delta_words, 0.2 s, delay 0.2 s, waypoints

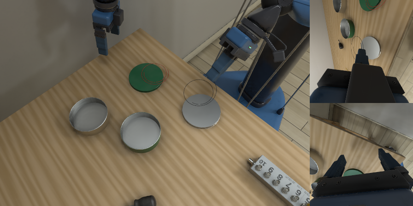R -172 536 540, -14 99 -8, 25 11 96, 94. L 130 495 361, -59 69 -41, 57 72 39, 0. Camera 605, -4 87 49, 100 5 0

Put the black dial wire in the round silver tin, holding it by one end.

R right 0 L left 11 up 3 near 2 tipaway 0 open 1
